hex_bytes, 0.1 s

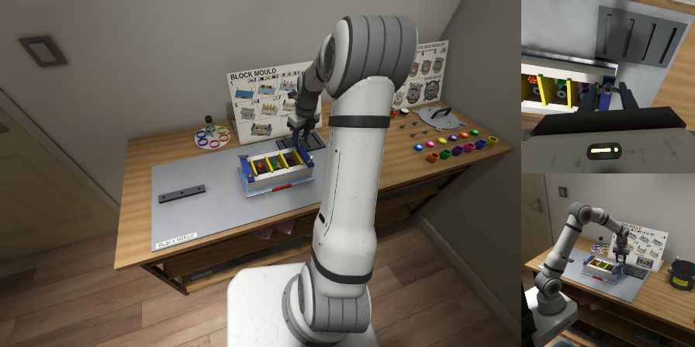R 152 547 615, 1 100 0, 85 0 53, 40. Base. Camera 678, 0 77 63, 100 0 0

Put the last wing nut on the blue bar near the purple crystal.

8047FF81B800800800AFA800800800
